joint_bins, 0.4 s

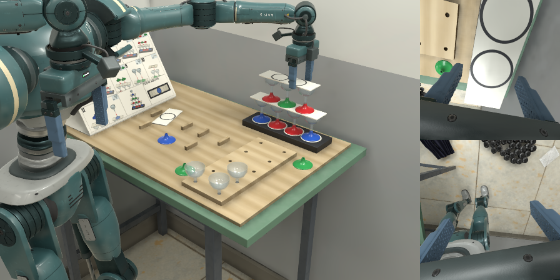R joints -10 126 36 122 -49 88 -134, 319 -267 415, 0 0 -100, 0 -100 0, 110. L joints 85 60 -84 46 -93 89 -35, 507 584 214, 1 1 -100, 36 93 1, 76. Torso joints 503. Base. Camera 804 -887 807, -33 81 -48, 93 37 -1

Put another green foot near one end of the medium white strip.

128 128 128 128 128 128 128 255 143 140 130 157 124 149 144 83 128 128 128 128
